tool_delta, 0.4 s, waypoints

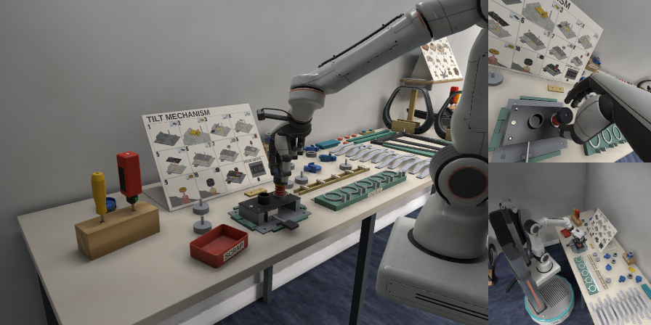R 114 356 985, 1 100 0, -16 0 99, 55, tips 21 28 176, 34 105 178, 9 105 178, -14 57 90, -31 56 80. Base. Camera 476, 0 31 95, 100 -1 0

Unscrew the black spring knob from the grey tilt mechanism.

R479537500500500500490t500502500i500501500m499500500r500500503l501500504 B500500500
